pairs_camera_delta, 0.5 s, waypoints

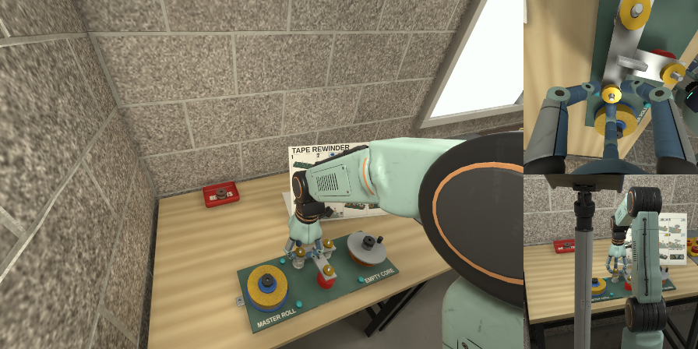R 116 228 616, 0 81 58, 4 58 -81, 34, tips 0 -25 146, 22 12 146, -22 13 147. Base. Camera 619, 0 -81 -58

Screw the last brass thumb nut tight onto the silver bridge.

position x=+1 y=+1 z=+0 rotation rx=+0.0 ry=+7.1 rz=+5.1 grip=-9 thumb thumb_x=+0 thumb_y=+7 thumb_z=+0 index index_x=-3 index_y=-2 index_z=+0 middle middle_x=+2 middle_y=-1 middle_z=-1 | base forward=+1 left=+0 turn_left=+0.0
